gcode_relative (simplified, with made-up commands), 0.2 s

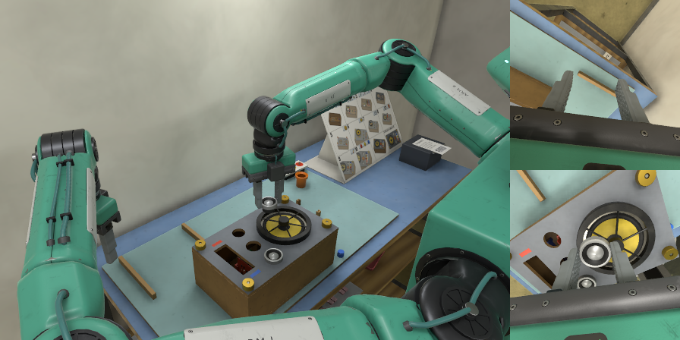R 514 95 203, -1 0 -100, -35 -94 1, 39. L 603 464 222, 0 -1 -100, 92 40 0, 56. Base. Camera 15 618 716, 62 -59 -51, -69 -72 0

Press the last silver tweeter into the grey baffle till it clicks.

T1 G91 G1 X15.2 Y39.2 Z-9.1 A0.0 B0.0 C0.0 S29.4
